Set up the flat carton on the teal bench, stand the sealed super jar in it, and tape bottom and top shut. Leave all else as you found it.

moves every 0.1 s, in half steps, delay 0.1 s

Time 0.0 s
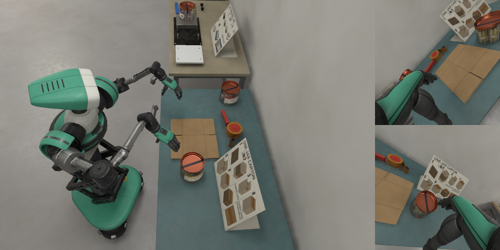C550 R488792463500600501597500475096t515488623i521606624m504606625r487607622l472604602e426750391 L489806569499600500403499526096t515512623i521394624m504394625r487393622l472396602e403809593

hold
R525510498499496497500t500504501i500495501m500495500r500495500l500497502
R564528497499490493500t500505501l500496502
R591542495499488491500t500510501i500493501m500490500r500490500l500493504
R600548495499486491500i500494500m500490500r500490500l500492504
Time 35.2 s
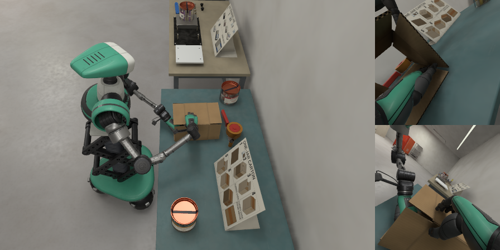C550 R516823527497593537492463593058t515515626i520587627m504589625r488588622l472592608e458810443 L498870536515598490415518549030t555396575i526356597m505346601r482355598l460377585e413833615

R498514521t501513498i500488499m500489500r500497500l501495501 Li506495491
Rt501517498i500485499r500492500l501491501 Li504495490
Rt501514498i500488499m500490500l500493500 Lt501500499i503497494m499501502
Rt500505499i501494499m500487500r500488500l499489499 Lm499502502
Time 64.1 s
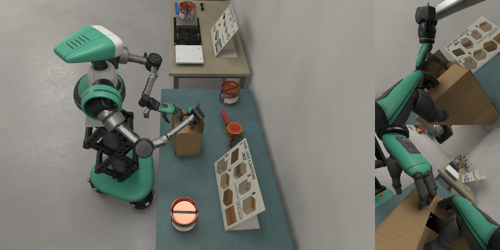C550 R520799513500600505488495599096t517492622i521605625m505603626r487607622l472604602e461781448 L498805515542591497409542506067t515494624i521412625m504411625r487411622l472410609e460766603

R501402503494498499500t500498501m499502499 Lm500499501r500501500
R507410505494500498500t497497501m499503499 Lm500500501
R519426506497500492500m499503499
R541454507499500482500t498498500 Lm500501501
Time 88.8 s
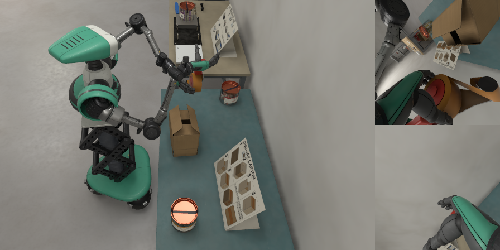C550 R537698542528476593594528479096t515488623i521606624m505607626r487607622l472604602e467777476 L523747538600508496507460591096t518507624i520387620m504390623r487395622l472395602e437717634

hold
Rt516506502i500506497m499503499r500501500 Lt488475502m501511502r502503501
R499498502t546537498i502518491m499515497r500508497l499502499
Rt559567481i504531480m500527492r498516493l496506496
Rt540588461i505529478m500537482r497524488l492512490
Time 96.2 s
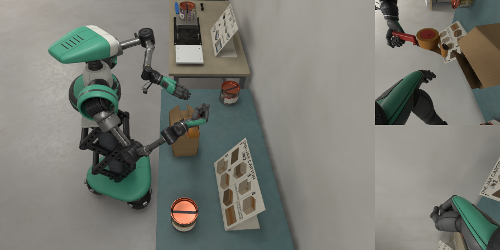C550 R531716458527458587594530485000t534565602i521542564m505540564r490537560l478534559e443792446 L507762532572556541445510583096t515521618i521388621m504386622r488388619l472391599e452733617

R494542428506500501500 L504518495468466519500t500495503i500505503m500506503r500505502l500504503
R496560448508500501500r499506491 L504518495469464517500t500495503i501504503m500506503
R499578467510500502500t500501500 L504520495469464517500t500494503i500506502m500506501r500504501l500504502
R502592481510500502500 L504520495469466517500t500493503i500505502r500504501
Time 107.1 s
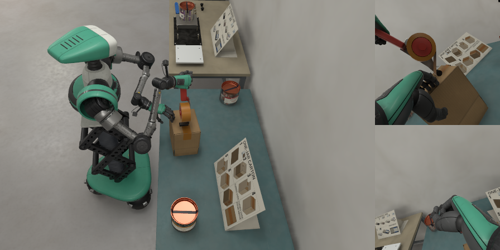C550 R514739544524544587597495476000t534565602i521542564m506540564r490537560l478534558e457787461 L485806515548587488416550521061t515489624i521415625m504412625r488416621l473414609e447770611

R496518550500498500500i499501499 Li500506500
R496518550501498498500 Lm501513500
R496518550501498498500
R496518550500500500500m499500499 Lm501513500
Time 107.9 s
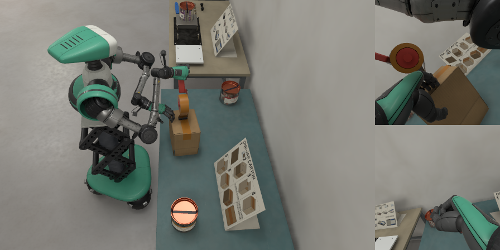C550 R511744564523554581597490479000t534565602i520542563m505540564r490537560l478534558e462783473 L485806515549587488416550521058t515489624i521418626m504415626r488416621l473414609e447770611

R497522542498500499500 Lm500514499
R497526542498500499500 Li501502499
R495526541498500499500e501498518 Lm501515499
R496526540498500499500e509488508
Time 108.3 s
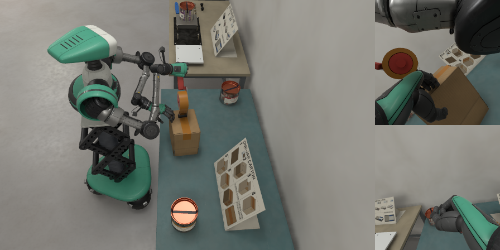C550 R509748572524560576597486480000t535565602i521542564m505540564r490537561l477534558e464781479 L485806514549587488416550521058t515489624i521419625m504415625r488416621l473414609e447770611

R498528540498500499500t500501499e509486508 Li500501500
R498528540500500500500i500499499m501500500e506488511
R498526540500500500500e509484510 Li499500501m500515499
R496528540500500500500t499501499e508486512 Lm500515499
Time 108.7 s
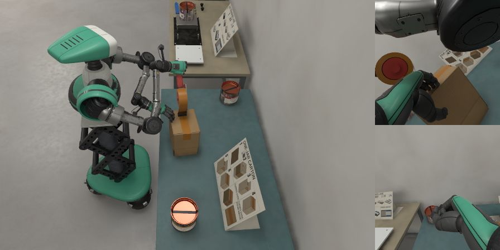C550 R508753580525566571597483481000t535566602i521542564m505540564r490537561l477534558e468775482 L485806514549587488416550521057t515489624i522419625m504416625r488416621l473414609e447770611

R496528540500500500500l499506486 Li499499500
R497526542502500501500m500501499l500506486 Li500499500m501516498
R497528542502500501500l500506486
R496528540500500500500
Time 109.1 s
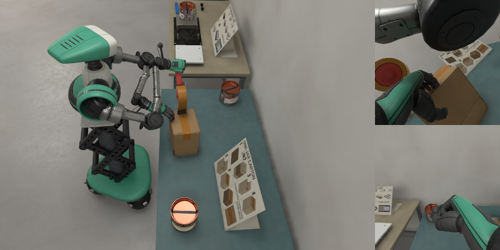C550 R506758589526571565596480483000t535565602i521541564m506540565r490537561l477534558e468773488 L485806514549587488416550521058t515489624i521418625m504416625r488416621l473414609e448770611

R496528540500500500500i499500500 Li500499500m500516498
R496526540502500501500r500506489
R497526538502500501500
R499528532500500500500i500501499m499500498e494500519
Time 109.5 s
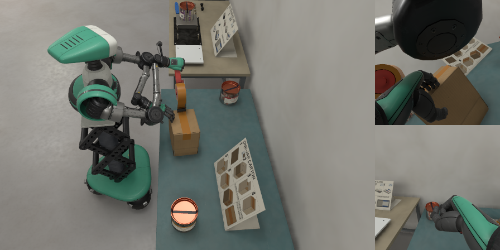C550 R504762596527576560596478484000t534565602i520542564m506540564r490537561l477534558e468771496 L485806514549587488416550522058t515489624i521417625m504417625r488416621l473414609e448770611

R498530530500502500500l501506486e495500517
R499530528500502500500e497498516 Lm501516499
R499530528500500500500e502490512
R499528528500500500500e504480510
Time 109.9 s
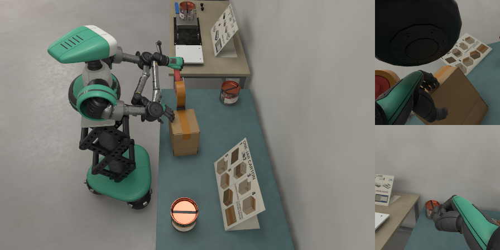C550 R504768602529580553596475486000t534566602i520542564m505540564r490537561l477534558e468768501 L485806514549587488416550522058t515489624i521417625m504417625r488416621l473414609e448770611

R496528529502500501500i501500499m500501498e506476511
R497530527500500500500t500500499e505476513 Lm500515499
R500520520e502482510
R501504507498500499500i500500501m501500500l499506487
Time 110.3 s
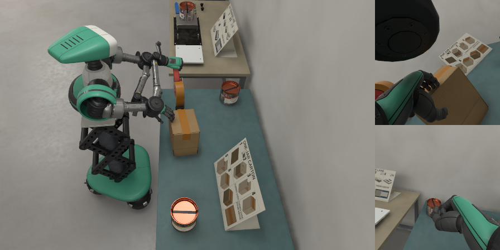C550 R503774608530581550595473487000t535565601i521542563m505541563r491537560l479533558e469763503 L485806514549587488416550522058t515489624i521417625m505417625r488416621l473414609e448770611

hold
Rt499501500
Rm500500501r499506491
Rt499500501
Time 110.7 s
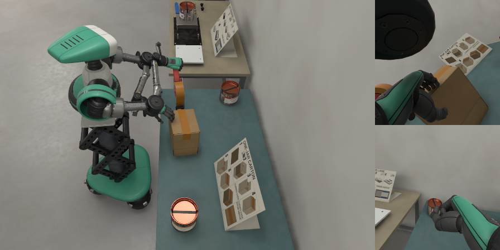C550 R503774608530581551595473486000t535566601i521542564m506541563r491537560l479533558e469763503 L485806514549586488416550522058t515489624i521417625m504417625r488416621l473414609e447770611

R504506502493500501500r498506491e501488507
R507516505487500499500l499506488e503474512 Lm500514499
R508524508484502497500e504466517 Lm500514500
R508526508483502499500e502462520
R509524504483502499500e501466518
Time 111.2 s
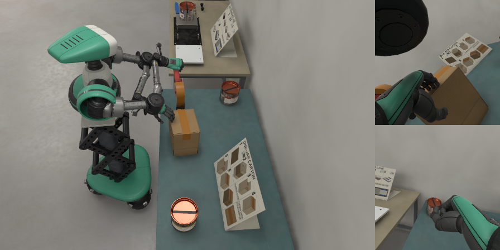C550 R504779610531583546595472487000t535565602i521542564m506541564r490537560l479533558e469757506 L485806514549586488416550522058t515489624i521417625m504417625r488416621l473414609e447770611

R510518498483500499500r498507492e501472513
R507512488487500499500t500501500e506476502 Lm500515499
R508502477489500500500e509478489
R509498469489500500500e510484482
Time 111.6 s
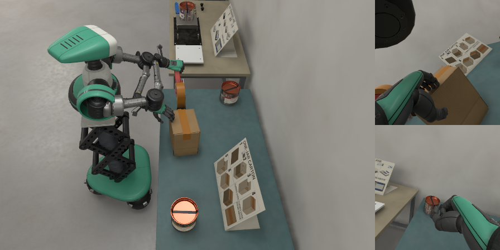C550 R505782609532585541595470489000t535565602i521542564m506541564r490537560l479533558e471753505 L485806514549586488416550522058t515489624i521417625m504416626r488416621l473414609e448770611

R507496468l499506489e509488480 Lm500515498
R507506475491500501500
R505520483
R505530489
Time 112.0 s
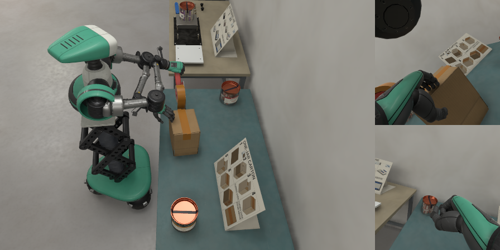C550 R506783604532586540595470489000t535566602i521542564m506541564r490537560l480533559e472753501 L485806514549586487416550522058t515489624i521417625m504416625r488416621l473414609e447770611

R506534492489500500500t499500499
R507518490497500501500 Lm500516498
R505490489512498503500
R503468488524498506500
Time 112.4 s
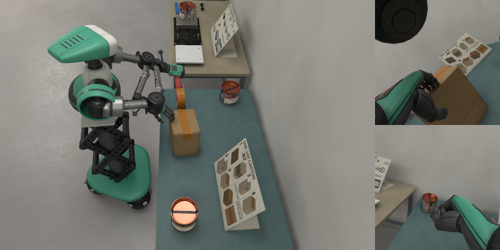C550 R506787603531583546595472486000t535565601i521542564m506541564r490537560l479533559e472757499 L485806514549586487416550522058t515489624i521417625m504416625r488416621l473414609e447770611

R502460490528498505500e509502463
R504462486526498505500
R508464477522498505500 Lm501515499
R507468468517500505500
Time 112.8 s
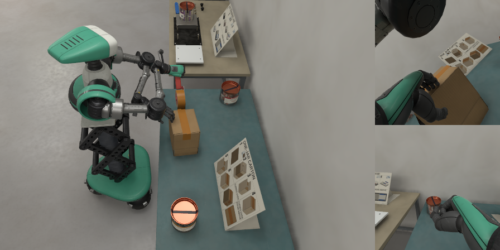C550 R506778601528572564596479481000t535565601i521542564m506541564r490537560l479533559e473759489 L485806514549586488416550522058t515489624i521417625m504417625r488416621l473414609e448770611

R506468466515500504500
R506468466514500504500
R508468466515500504500
R508468466515500504500r499507492
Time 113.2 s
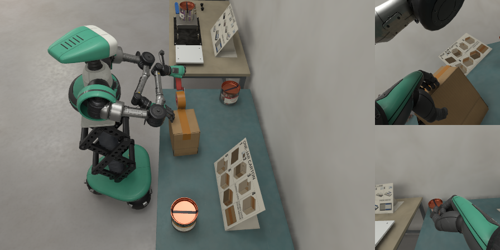C550 R507771594526562574596485478000t535565601i521542564m506541564r490537560l479533559e474761480 L485806514549587488416550522058t515489624i521417625m504417625r488416621l473414609e448770611

R508470466515498504500t499501500
R507454473518498503500
R504428486524500504500 Lm501515499
R502408490528500505500
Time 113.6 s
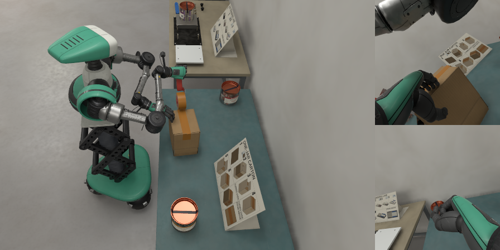C550 R508763589525551582597490477000t535565602i521542564m506541564r490537560l479533559e473762472 L485806514549587488416550522058t515489624i521417625m504417625r488416621l473414609e448770611

R506406481525500507500e503484484
R509410465524500506500e502480470 Lm500515500
R510412452524500506500e499482461
R510414446522500505500
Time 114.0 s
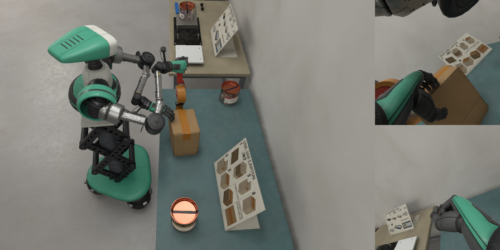C550 R509742584523533592597500476000t535565602i521542564m506541564r490537560l479533559e473760467 L485806514549586488416550522058t515489624i521417625m504417625r488416621l473414609e447770611

R513416445522500505500l499506489 Lm500515499
R512416446522500505500
R512416446522498505500e495482465
R509434458516498503500e497480472
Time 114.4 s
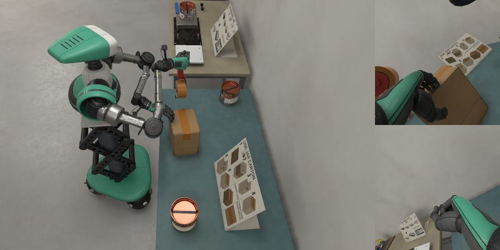C550 R511724573522516596597507476000t535565602i521542564m506541564r490537560l478533559e471758459 L485806514549586488416550522058t515489624i521417625m504417626r488416621l473414609e447770611

R507468479508500501500
R504494495
hold
Rt499500500
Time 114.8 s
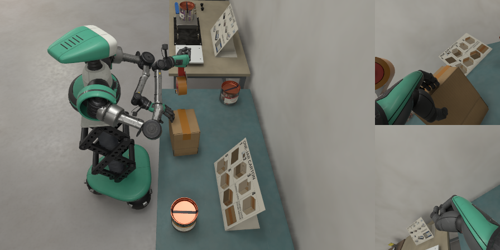C550 R511717569522510597597510477000t535565602i521542564m506541564r490537560l478533559e471757457 L485806514549586488416550522058t515489624i521417625m504417626r488416621l473414609e447770611

hold
R507498494499500502500 L499516502m500514498
R525492476509500504500 L491482501e507486499
R544486453520500504500 L485446500504500506500t500503500i500498500m501512498r500498500l500498500e514472497
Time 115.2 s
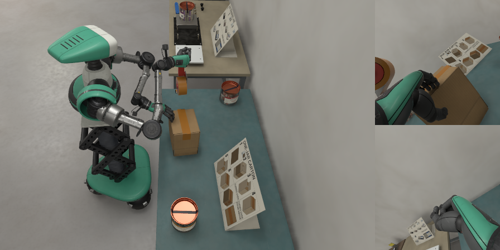C550 R514716567522507597597512478000t534565602i521542564m506541564r490537560l478533559e470758456 L484804514547587488415548522054t515489624i521417625m504424625r488416621l473414609e448769611

R550482443524500504500 L488428502512506498500i500497500m500501500e516460498
R549480442526500505500 L495436507524514491500t500500501i500500501m500491501r499500500l500501500e515452504
R548480444528500505500t500501500 L503452512533520484500t500504500i500496500m500484501r500496500l500497500e513446510
R549482447528500505500 L510464517538522482500t500499500i500501500m500490501r500500501l500499500e512444514
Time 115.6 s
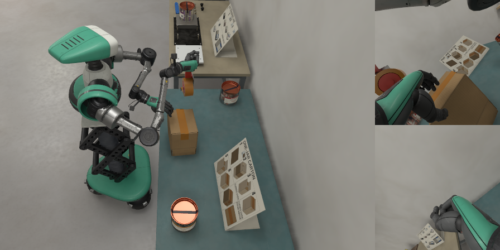C550 R525712555522487597596519481000t534565602i521542564m506541564r490537560l478533559e466763449 L483791516552585497421549537059t515492625i521415626m504420625r487414621l473412609e451759612

R551480446526500505500l500507490 L514470517539524480500t500505500i500495500m500490501r500495500l500495499e508440517
R548484449524500506500r500506491 L516472518539524480500t500502500i500498500m500496500r500498500l500499500e503444519
R529488467516500503500 L514470517539524480500t500508500i500492500m500492500r500492500l499493497
Rt500500499 L512470518539524480500t500503500i500497500m500497500r500497500l500497499
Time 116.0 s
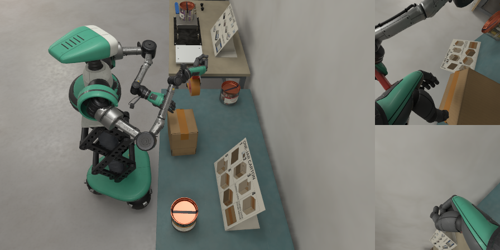C550 R534708545522472593596525485000t535565602i521542564m506541564r490537560l478534559e463765446 L488784520565575511437545564071t515496625i521410626m504410625r487409622l473409608e452747615

Rl499506489 L513470521539524480500t500507500i500493500m500493500r500493500l500494497
R497496503 L513470521539524480500t500503500i500497500m500497500r500497500l500497499
L515470522539524480500t500508500i500492500m500492500r500492500l500494497e488442519
Rt499501499 L514472519539524480500t500504500i500497500m500497500r500497500l499496498e486442518
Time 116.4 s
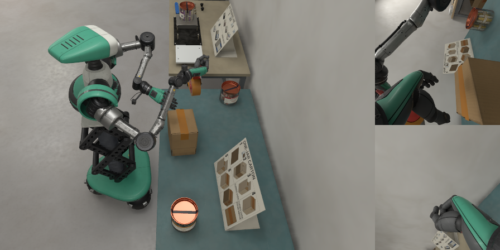C550 R534708545522471593596524485000t535565602i521542564m506541564r490537560l478534559e463766446 L492776526580557519459529587089t515505625i521400626m504402626r487401622l473402606e450736620

L514472519539524480500t500507499i500494499m500492500r500493500l499493497e482448521
L515472522539524480500i500497499m500496499r500496500l499495498e478450521
Rr499506491 L515470522539524480500t501508497i500492497m500491498r500491498l499492495e475446522
L515470522539524480500t501504499i500498500m500498500r500498499l500497498e473450521
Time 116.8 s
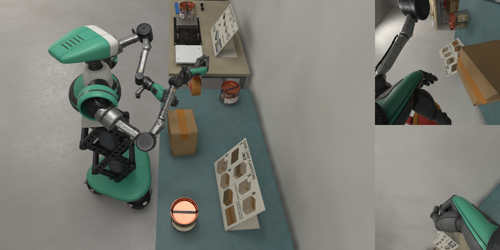C550 R534708545522471593596524485000t534565601i521542564m506541564r490537560l478534559e463765446 L495770529589541518476509597096t515510624i521396625m504396625r487395622l472398603e446724625

L515474522539524480500t500506497i500494497m500494498r500494498l500494496e472454521
Rt500501500 L517472522537522479500e469452522
L515470522537524479500t500508495i500491495m500491495r500491495l500492494
L514470523539524480500t500504498i500497498m500497498r500497498l500497498
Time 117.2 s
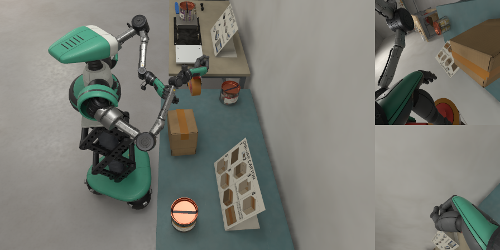C550 R534708545522471593596524485000t535566602i521542564m506541564r490537560l478534559e463766446 L499764533597522510493482598096t515517620i521390621m504389622r487389619l472391599e439714629

L516470524539522480500t500506497i500493496m500493496r500493496l500494495
L515474522536522483500t501509495i500490493m500490493r500492494l499492493
L509484515522514490500t499510494i500489493m500489493l499491492
Rl499506488 L504494506508504497500t501508495i500493495m500493495r500493495
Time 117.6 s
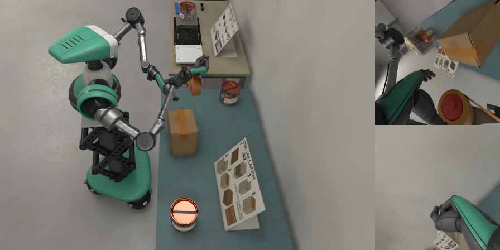C550 R534708545522471593596524485000t535566602i521542564m506541564r490537560l478534559e463766446 L502758537600508499504459591096t516527615i521379614m504378615r487380613l471382591e433706632

Rt499500500 L500498500t499504497
Lr500497498
hold
Rl500506488 L504500502
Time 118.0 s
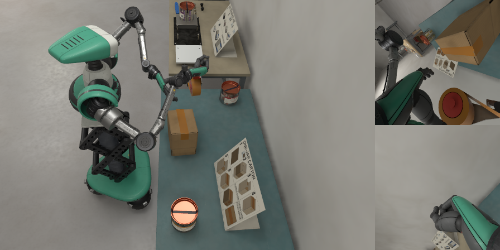C550 R534708545522471593596524485000t534565602i521542564m506541564r490537560l478534559e463766446 L502758537600508500504459591096t515531612i521376612m504376613r487375610l471379589e432706632

L524500510500502500500
L547500518501504498500
L558498523501506498500
Rr500506490 L558498523500506500500e499508508
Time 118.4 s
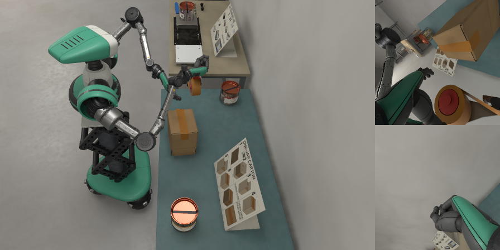C550 R534708545522471593596524485000t534565602i521542564m506541564r490537560l478534559e463766446 L511758540600508497506458591096t515531612i521376612m504376613r487375610l471379589e433708633

L550498519498506499500e501506503
L542498514e506510502
L535498509
Rt500501499 L529498504
